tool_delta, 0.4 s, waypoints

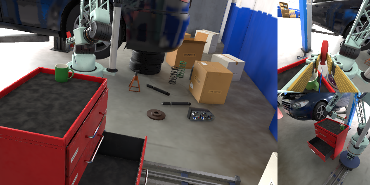R -345 389 1434, -58 39 72, 78 -1 63, 25. Camera 1189, 5 42 91, 99 -13 0

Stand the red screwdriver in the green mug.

R532449561499515502489
